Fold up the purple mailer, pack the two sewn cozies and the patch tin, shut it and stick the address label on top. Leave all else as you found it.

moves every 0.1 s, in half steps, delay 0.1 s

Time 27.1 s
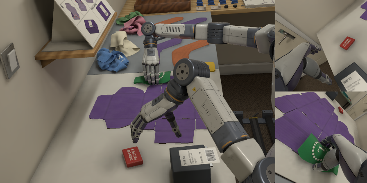C528 R502700656500600499493499400072t515509626i521592627m504599625r488595621l472595607e576653654 L496656476500600500599500486096t515512623i521394624m504394625r487393622l472396602e552649406

Rt500506499i500495499m500495500r500497500l500498501
R499502502t500504499i500496500m500495500r500497500l500498501
Rt500505499i500495499m500493500r500496500l500496502
Rt500508499i500493500m500491500r500493500l500493502
Rt500508499i500493499m500491500r500493500l500494501
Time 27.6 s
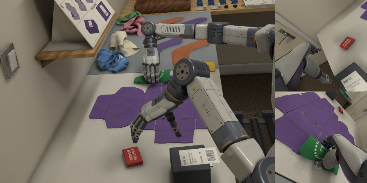C528 R502700656500600500493500400060t515515625i521586626m504593625r488591621l472592608e576653654 L496656476500600500599500486096t515512623i521394624m504394625r487393622l472396602e552649406

Rt500509498i500492499m500492499r500492501l500492500
Rt500509498i500491499m500492499r500491501l500493500
Rt500509498i500491499m500492499r500491500l500493500
Rt500508499i500492499m500493500r500492500l500494500
Rt500507499i500493499m500494500r500493500l500494500
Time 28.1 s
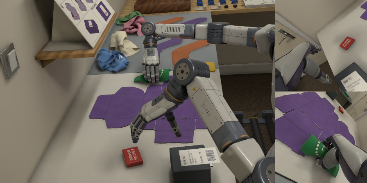C528 R502700656500600500493500400036t516527623i521575625m504580624r488578622l472580609e576653654 L496656476500600500599500486096t515512623i521394624m504394625r487393622l472396602e552649406

Rt500506499i500494499m500495500r500494500l500495500
Rt500506499i500495500m500495500r500495500l500495500
Rt500506499i500495500m500496500r500496500l500496500
Rm500496500r500496500l500496500
Rt500505499i500495499m500496500r500495500l500496500
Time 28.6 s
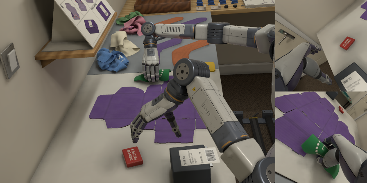C528 R502700656500600500493500400020t516535622i521567624m504572624r488570622l472572609e576653654 L496656476500600500599500486096t515512623i521394624m504394625r487393622l472396602e552649406

Rl500496500
R500488500t500502500i500497500r500496500l500497500
R500470500t500499501i500499501l500497500
R496448500500506500500t500497501i500500501r500497500
R488434504500518500500t500497501l500498500
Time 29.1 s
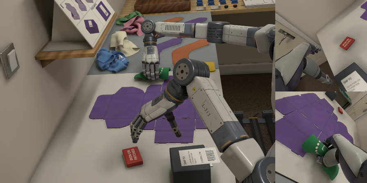C528 R502697656500600500492500400018t516534623i521565625m504569624r488566622l472567609e576652654 L496656476500600500599500486096t515512623i521394624m504394625r487393622l472396602e552649406

R476442508500536500500m500499501r500497499l500498500e506472507
R463464512500554500500t499498501m500500501
R456486515500564500500i500501500
R453498517500568500500i499500500
R453502517500570500500m500499500l500499500
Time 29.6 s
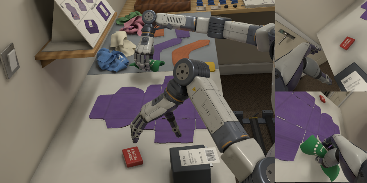C528 R494687659500600500455500411023t515529624i521566625m504569625r487563621l472565609e577648656 L496656476500600500599500486096t515512623i521394624m504394625r487393622l472396602e552649406

R454504515500570500500i500499500
R451502516501570503500t500501500
R451502516501570503500r500498500e514496508
R451502516502568501500e506492502
R453504517500568500500e498488499
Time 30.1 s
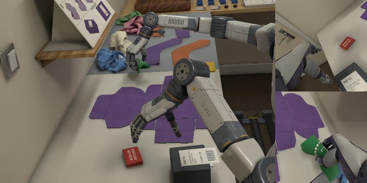C528 R481687663501600500410501457023t515529625i521566625m504568625r487563622l472564609e580648658 L496656476500600500599500486096t515512623i521394624m504394625r487393622l472396602e552649406

R452506514499568502500
R454510515502568501500
R459522512502560501500
R469540510502546501500
R480556507502530501500
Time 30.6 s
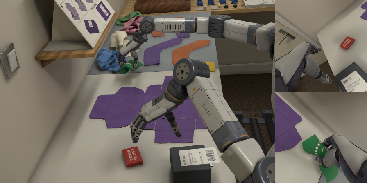C528 R471691666500600499400500508023t515529625i521566625m504568625r487562622l472564609e576647655 L496656476500600500599500486096t515512623i521394624m504394625r487393622l472396602e552649406

R490560503
R497546501
R500524500
hold
hold
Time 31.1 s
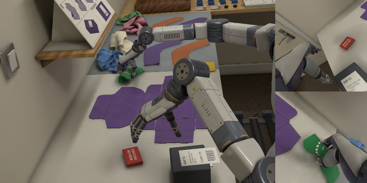C528 R470700666500600500401500514023t515529625i521566625m504568625r487562622l472564609e575650654 L496656476500600500599500486096t515512623i521394624m504394625r487393622l472396602e552649406

Rt500501500m500501500r500500501
Rt499490502i500510502m500511502r500512503l499509501
Rt499471501i500524502m500523502r500527503l498526499
Rt500463499i500536499m500535500r500534501l499535495
Rt501466495i500531496r500534497l500526495
Rt501477494i500523494m500517498r500521496l502514495
